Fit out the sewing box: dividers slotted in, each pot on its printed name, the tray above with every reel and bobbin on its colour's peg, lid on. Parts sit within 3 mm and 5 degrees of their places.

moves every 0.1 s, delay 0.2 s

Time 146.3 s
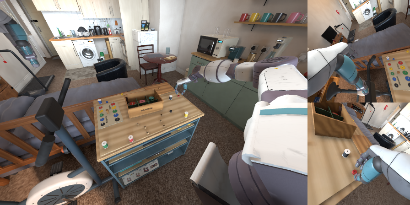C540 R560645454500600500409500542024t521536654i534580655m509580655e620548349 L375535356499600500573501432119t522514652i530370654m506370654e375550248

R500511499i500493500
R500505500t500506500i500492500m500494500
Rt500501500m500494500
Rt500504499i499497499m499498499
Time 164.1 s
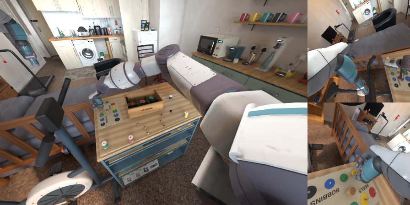C540 R389641400500600500406500535019t521538654i534578655m509578655e518543373 L375535356499600500573501432119t522514652i530370654m506370654e375550248

R506448500e515474500
R515452500500499499500t500499500i500501500
R531468501500496499500t500497500i500503500m500502500
R546486502500494500500
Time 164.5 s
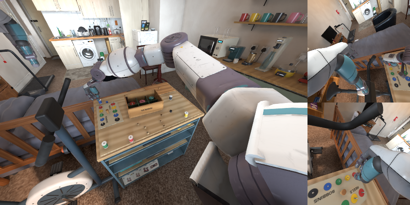C540 R390618400500600500406500535019t521538654i534578655m509578655e523531373 L375535356499600500573501432119t522514652i530370654m506370654e375550248

R554500502499493500500e554503504
R555505502499492500500e553507502
R554508502499493500500e551510500
R554510501499493499500e552510497
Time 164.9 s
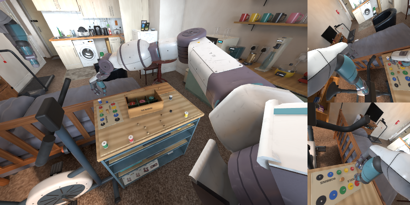C540 R407609400500600501404500528024t521536654i534580655m509580655e542528374 L375535356499600500573501432119t522514652i530370654m506370654e375550248

R554509501499493499500e550511495
R555509501499493499500e549513493
R555510501499493500500e550511490
R555509502499493500500
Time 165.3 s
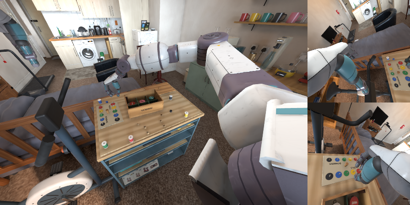C540 R430612401500600501402500517025t521536654i534581655m509580655e564532373 L375535356499600501573501432119t522514652i530370654m506370654e375550248

R555509502499493499500
R555510501499493499500
R554509501499494499500
R555509501499494499500
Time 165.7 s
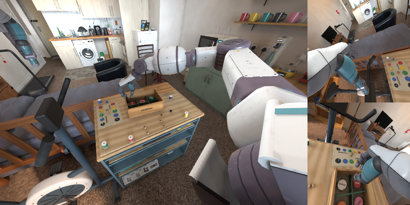C540 R453615401500600501400500507025t521536654i534581655m509580655e585537368 L375535356499600500573501432119t522514652i530370654m506370654e375550248

R555509502499493499500
R555509502499493500500
R555509501499493500500
R555510501499493499500
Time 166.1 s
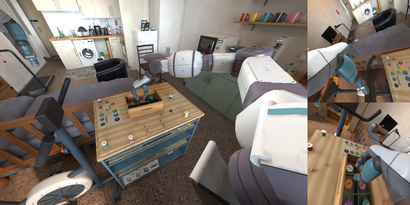C540 R476619401500600500400500497025t521536654i534581655m509580655e604543360 L375535356499600500573501432119t522514652i530370654m506370654e375550248

R555509501500493499500
R555509502500493499500
R555509502499493499500
R554510502499493499500
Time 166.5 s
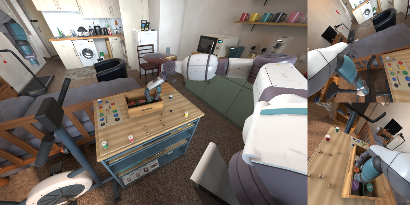C540 R500622402500600500401500487025t521536654i534581655m509580655e619546350 L375535356499600500573501432119t522514652i530370654m506370654e375550248

R553516501499493499500e520508479
R549522501499493499500e515508483
R537531501499492499500e506505493
R524536502500493499500
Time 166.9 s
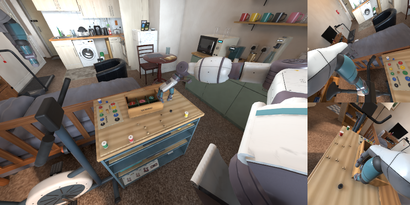C540 R523626402500600500403500477025t521535654i534581655m509580655e630548340 L375534356499600501573501432119t522514652i530370654m506370654e375550248

R512532501500495499500
R504518501
R501508500500499499500
R501505499
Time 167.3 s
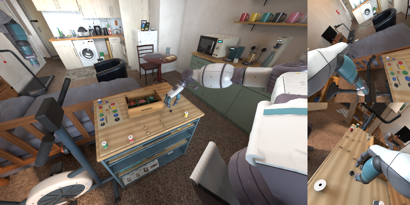C540 R534640402500600499406499467025t521535654i534581655m509580655e631550339 L375535356499600500573501432119t522514652i530370654m506370654e375550248

hold
hold
hold
hold
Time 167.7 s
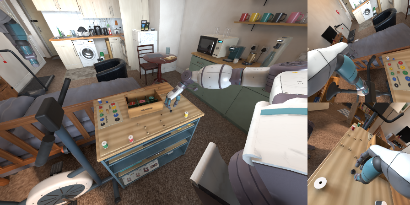C540 R534642402500600499406500466025t521535654i534581655m509580655e630549340 L375535356499600500573501432119t522514652i530370654m506370654e375550248

hold
hold
R499505497
R498511494500499500500
R498515495
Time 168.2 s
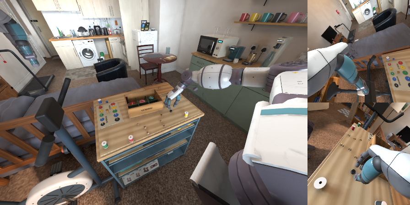C540 R534643402500600500406500466025t521535654i534581655m509580655e630549340 L375535356499600500573501432119t522514652i530370654m506370654e375550248

R499516496t500504500i500497500m500498500
R500515498t500507500i500494500m500494500
R500511499
R500505500t500506500i499494500m500494500
